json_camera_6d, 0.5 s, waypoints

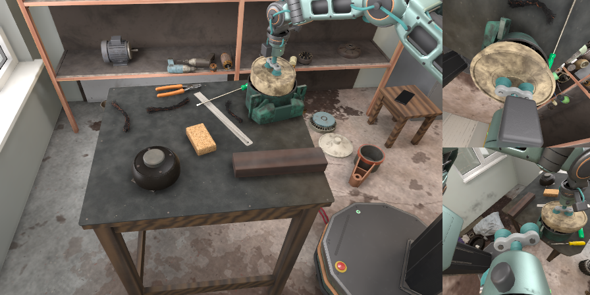R 417 -392 947, -48 87 -15, -84 -40 38, 40. L 174 -264 1061, -1 69 73, -41 -67 62, 0. Camera 1530, 2 -69 -72
{"right": {"position": [0.417, -0.392, 0.947], "rotation": [-0.267, -0.301, -0.915, -0.838, -0.396, 0.375], "gripper": 0.040}, "left": {"position": [0.174, -0.264, 1.061], "rotation": [-0.911, 0.292, -0.292, -0.413, -0.666, 0.622], "gripper": 0.000}}

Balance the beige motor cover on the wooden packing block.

{"right": {"position": [0.418, -0.392, 0.946], "rotation": [-0.266, -0.301, -0.916, -0.838, -0.396, 0.374], "gripper": 0.040}, "left": {"position": [0.177, -0.239, 0.984], "rotation": [-0.910, 0.293, -0.293, -0.414, -0.667, 0.620], "gripper": 0.000}}
